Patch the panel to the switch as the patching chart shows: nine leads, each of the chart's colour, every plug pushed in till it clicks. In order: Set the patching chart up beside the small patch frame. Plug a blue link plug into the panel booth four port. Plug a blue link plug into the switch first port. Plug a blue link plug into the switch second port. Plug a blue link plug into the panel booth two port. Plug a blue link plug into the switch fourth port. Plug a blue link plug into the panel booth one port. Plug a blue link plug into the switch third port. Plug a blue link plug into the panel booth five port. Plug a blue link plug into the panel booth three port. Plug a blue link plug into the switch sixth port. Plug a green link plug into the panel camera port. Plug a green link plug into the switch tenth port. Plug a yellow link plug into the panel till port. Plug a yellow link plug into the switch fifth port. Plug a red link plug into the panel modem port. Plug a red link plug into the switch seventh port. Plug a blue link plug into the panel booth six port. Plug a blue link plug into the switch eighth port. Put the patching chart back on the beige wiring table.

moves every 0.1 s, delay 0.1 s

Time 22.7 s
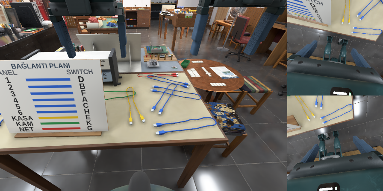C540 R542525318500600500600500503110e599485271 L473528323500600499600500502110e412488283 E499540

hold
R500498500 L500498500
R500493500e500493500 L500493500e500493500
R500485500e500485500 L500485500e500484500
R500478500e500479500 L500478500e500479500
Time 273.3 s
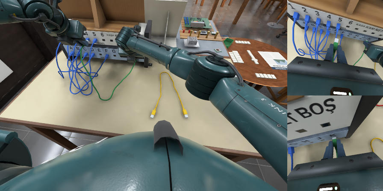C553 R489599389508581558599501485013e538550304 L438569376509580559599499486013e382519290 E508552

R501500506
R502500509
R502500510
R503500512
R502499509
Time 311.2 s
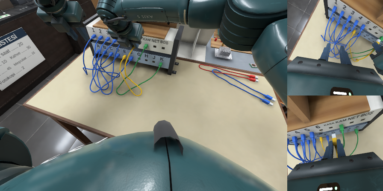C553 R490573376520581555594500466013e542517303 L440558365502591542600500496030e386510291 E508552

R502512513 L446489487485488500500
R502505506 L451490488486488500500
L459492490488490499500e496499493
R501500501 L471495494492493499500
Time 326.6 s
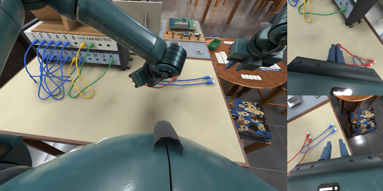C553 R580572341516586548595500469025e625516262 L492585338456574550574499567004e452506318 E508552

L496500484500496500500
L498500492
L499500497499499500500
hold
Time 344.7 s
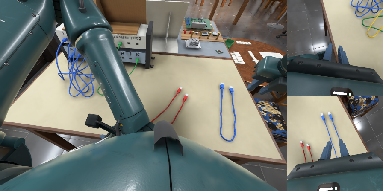C553 R593578319516594530589500453025e635528245 L469598290444574537554499584020e467511317 E508552

B496516501
L501500500 B497509500
L501500500
hold
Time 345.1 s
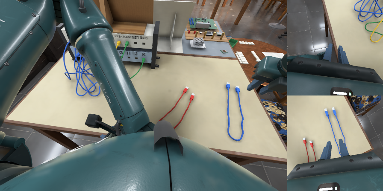C553 R593578319516594530589500453025e634528244 L469598290444574537554499584020e465511317 E508552

hold
hold
hold
hold
R488505503501500500503
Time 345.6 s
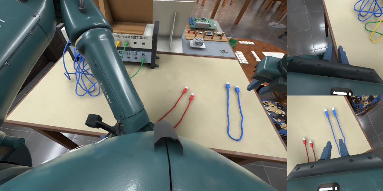C553 R593578319516594530589500454025e633528244 L469598290444574537554499584020e465511317 E508552

R475510506501500499500
R463515508501500499500
R456518510502500499500
R452520511503500499500
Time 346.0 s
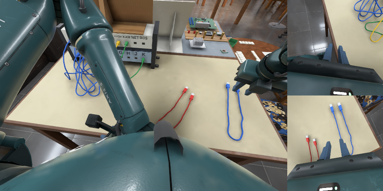C553 R582583321517593532588500453028e631527253 L469598290444574537554499584020e465511317 E508552

R451521512502500499500e473497551
R451521512502500499500
R454521512503500499500
R466525511502500499500
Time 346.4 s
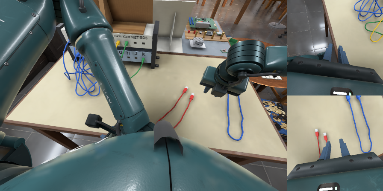C553 R561592326518592535588500453028e620526274 L469598290444574537554499584020e465511317 E508552

R481527511
R493522509
R499514505
R501506502
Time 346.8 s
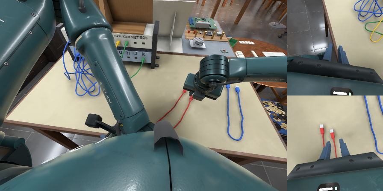C553 R553601330519592535588500453028e611531285 L469598290444574537554499584020e465511317 E508552

R501502501
hold
hold
hold
R500504503504500498500
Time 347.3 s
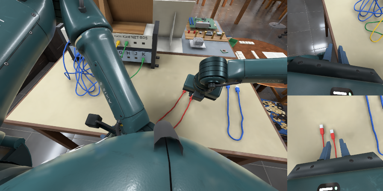C553 R554602331519592536588500453028e611532285 L469598290444574537554499584020e465511317 E508552

R501508506508500496497
R501513509511500494500
R502515511512500493500
R502517511509500495500
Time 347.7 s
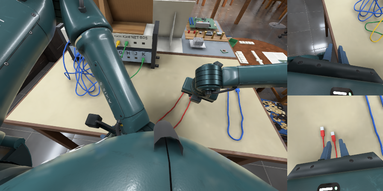C553 R554605333523587544588500453025e610534287 L469598290444574537554499584020e465511317 E508552

R503517509506500497500
R503516506
R502511504
R501506502
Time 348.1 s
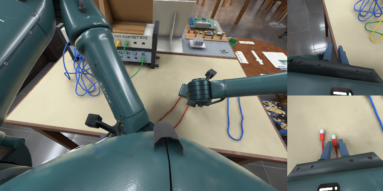C553 R555612337528581552588500453025e607539290 L469598290444574537554499584020e465511317 E508552

R501503501
hold
R501503501500500500475
hold
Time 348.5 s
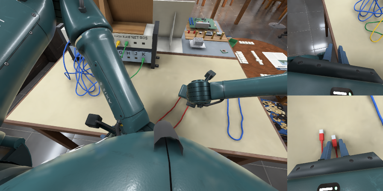C553 R555613338528580553588500453025e607539290 L469598290444574537554499584020e465511317 E508552

hold
hold
hold
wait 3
R503489497 L512499508499505499503
